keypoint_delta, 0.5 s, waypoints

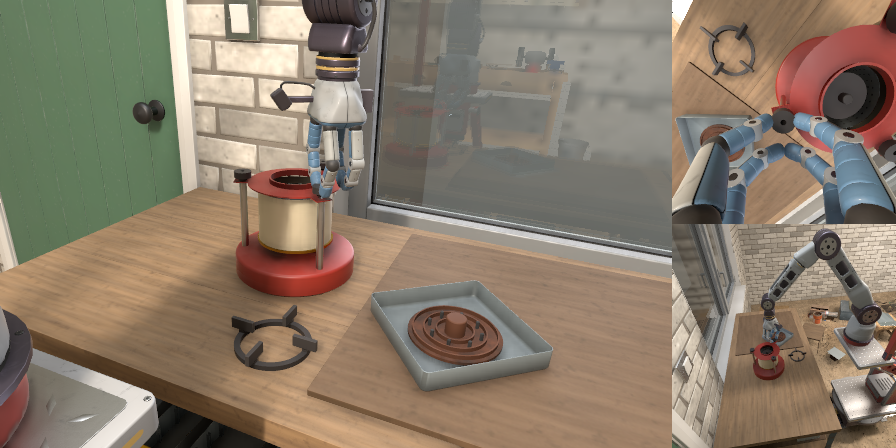R 4 218 674, 0 100 1, -33 -1 94, 21, tips 19 -19 147, 18 18 147, -18 7 143, -18 -7 142. Camera 402, 1 39 92, 100 -4 0

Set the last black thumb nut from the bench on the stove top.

R497502484472500518532500482t500510496i500485495m500498499r500502499
